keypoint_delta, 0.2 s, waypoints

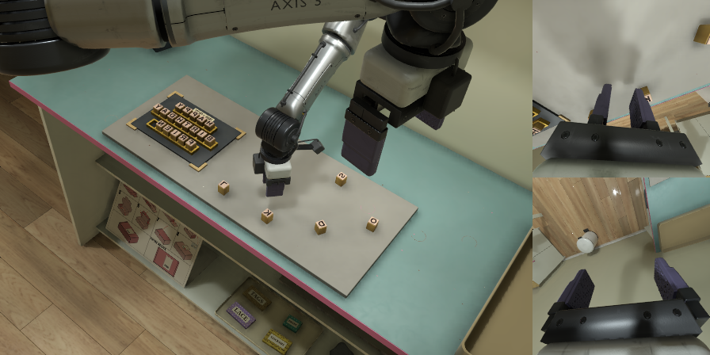R 152 394 430, 0 100 0, 74 0 67, 94. L 75 1007 903, 0 100 0, 18 0 -98, 31. Base. Camera 1082, 4 74 68, 100 -6 0

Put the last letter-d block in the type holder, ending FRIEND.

R500500500 L552500459507500501494500498
